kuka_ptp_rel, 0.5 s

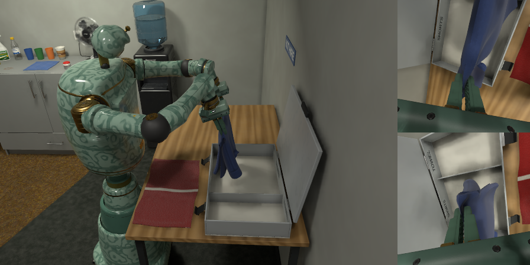R joints 101 31 -86 100 -139 110 -58, 535 -130 341, 35 -3 -93, -93 0 -35, 4. L joints 88 21 -70 96 108 -124 22, 533 67 338, 37 -3 -93, -93 -1 -37, 7. Torso joints 389. Base. Camera 561 -1223 997, -10 85 -52, 100 9 -5

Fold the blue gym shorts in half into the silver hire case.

R: PTP_REL {A1 -1.40, A2 -5.41, A3 -0.64, A4 -11.50, A5 -3.16, A6 -7.04, A7 -1.92}
R: GRIP(5.7)
L: PTP_REL {A1 -3.72, A2 -2.60, A3 4.68, A4 -9.26, A5 -13.93, A6 6.08, A7 -13.10}
L: GRIP(4.5)
